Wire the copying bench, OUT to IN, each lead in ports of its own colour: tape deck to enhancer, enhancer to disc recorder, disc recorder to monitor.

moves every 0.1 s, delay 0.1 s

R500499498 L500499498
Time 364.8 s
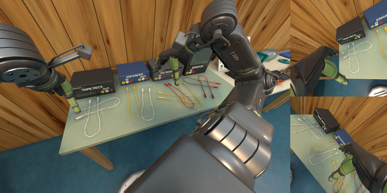C546 R518556338500600500438500578096t515488623i521606624m504606625r487607622l472604602e594553321 L433560311500600500563500422096t515512623i521394624m504394625r487393622l472396602e388524245 E461546

Rm500498500
Ri498500500m500481499r500489501l500498501
Ri496500500m500456485r500458494l502476507
Ri495500500m502444462r502436467l506446496
Rm502458456r503448447l507438468
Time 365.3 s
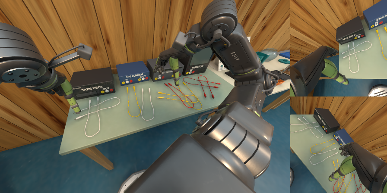C546 R518556338500600500438500578081t515488623i518606624m504562610r488564615l474578609e594553321 L433560311500600500563500422096t515512623i521394624m504394625r487393622l472396602e388524245 E461546

Ri498500500m502481468r502475456l504461454
Rl502488462
Rm500499493
Rt500501500i499499500m500500495r500501495l501501494
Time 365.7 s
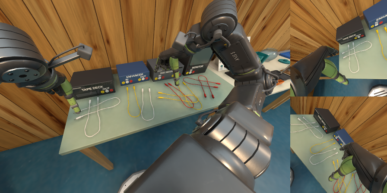C546 R518556338500600500438500578072t515488623i516605624m506543578r490539571l479539562e594553321 L433560311500600500563500422096t515512623i521394624m504394625r487393622l472396602e388524245 E461546

R496498499t500511501i499489501l500500498 L495499494
R491498498t500514501 L487499486
R489499496t500514499i500485496 L478499476
R488499496t500511493i500487489 L471499468
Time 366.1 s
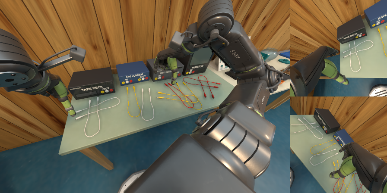C546 R515556337501600500438501578052t515501624i515592624m506544574r490540567l478539560e594547320 L427560305500600500563500422096t515512623i521394624m504394625r487393622l472396602e383525238 E461546

R491499497t500513485i501486483 L467499464
Rt500511485i501489487 L466499463
Rt501512489i502490493 L467499463e483507450
Rt501512495i501490499 L467499463
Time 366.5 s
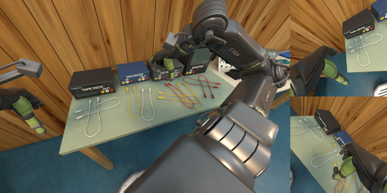C546 R513556337501600500438501578028t516516609i516575608m506544574r490540567l478539560e595544320 L413560290500600500563500422096t515512623i521394624m504394625r487393622l472396602e374529218 E461546

Rt501508498i501495500 L466499462
Rt501508499i500495500 L466499462
Rt500500499i500497498r500500499 L466499463
Rt500506497i502489495m500500498r500500497l501500498 L466500463
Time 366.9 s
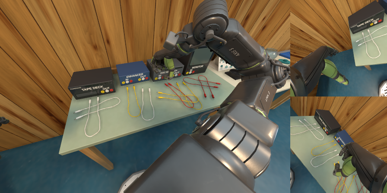C546 R513556337500600500438500578015t517526606i517568608m506544574r490540566l478539560e595545320 L397560274500600500563500422096t515512623i521394624m504394625r487393622l472396602e371535194 E461546

Rt501500500i500497500m501500500r500500499l501500500 L465500463
Rt501502501m500500501r500500501 L466499463
Rt501502500i500498501m500500501r500500501 L466499464
Rt501511496i502490495m500500497r500501498l500500498 L467499465500500501500
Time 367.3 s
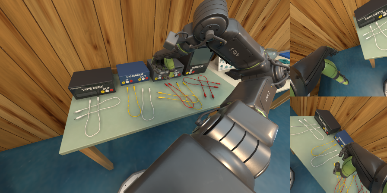C546 R513556337500600500438500578011t518528606i518564607m506543574r490540566l479539560e595545320 L382560258500600500563500422096t515512623i521394624m504394625r487393622l472396602e375542172 E461546

Rt499500500i500501500m500501500r500501500l499500500 L472499470
Rt499497502i499505502m500500501r500500501l500500501 L479499477
Rl500500501 L488500487
Rt500498501 L495500496
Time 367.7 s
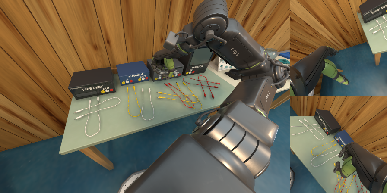C546 R513556337500600500438500578010t517529607i518565608m506543574r490540566l478539560e595545321 L372560248500600501563501422096t515512623i521394624m504394625r487393622l472396602e381545160 E461546

L499499500
hold
hold
hold
R500499500
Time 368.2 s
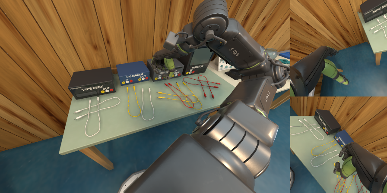C546 R513556337500600500438500578011t517529606i517566608m506543574r490540566l478539559e595544320 L372560248499600500563501422096t515512623i521394624m504394625r487393622l472396602e381545160 E461546

R500498500
hold
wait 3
R499500500499501501500
R499501501497502502500
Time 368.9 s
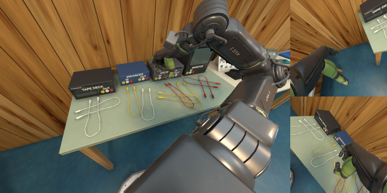C546 R513555337500600500438500578011t517529606i517566608m506543574r490540566l478539559e595544320 L372560248499600500563501422096t515512623i521394624m504394625r487393622l472396602e381545160 E461546

R499503502496503503500
R498505502494505504500
R496506503492506506500
R495506503490506507500e497515504
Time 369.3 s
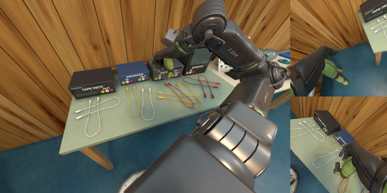C546 R512557338494600492443503582011t517529606i517566608m506543574r490540566l478539559e594548321 L372560248499600500563501422096t515512623i521394624m504394625r487393622l472396602e381545160 E461546

R494508503489507507500e495518505
R491509503487509508500e493519506
R488511502485509508500e493520506
R485511502484509508500e489521508
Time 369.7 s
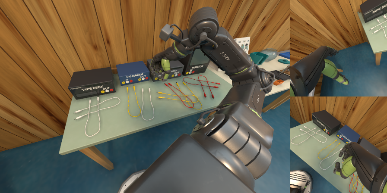C546 R508561338480595476452513587011t517529606i517566608m506543574r490540566l478539559e592556323 L372560248499600500563501422096t515512623i521394624m504394625r487393622l472396602e381545160 E461546

R482511501482509508500e487523509
R479512500481509507500e482523511
R475513498480508506500e479523512
R471512495480508505500e476521513
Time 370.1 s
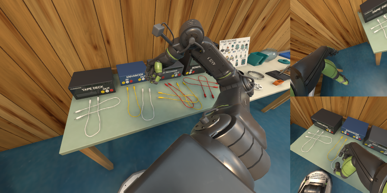C546 R499566338465582454462532587011t517529606i517566608m506543574r490540566l478539559e584567328 L372560248499600500563501422096t515512623i521394624m504394625r487393622l472396602e381545160 E461546

R467511493480507504500e471518514
R463511490479506502500e467516515
R460511487479506499500e466514515
R458510483481505497500e461511515
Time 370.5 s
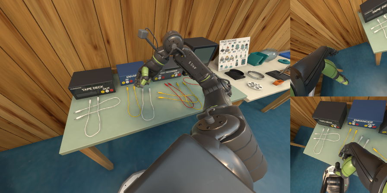C546 R483571334456562435468557576011t517529606i517566608m506543574r490540566l478539559e570574335 L372560248499600500563501422096t515512623i521394624m504394625r487393622l472396602e381545160 E461546

R457508479483504495500e458505515
R457508475484504492500e456500515
R457509472487504489500e454495514
R459509470490503487500e452490512
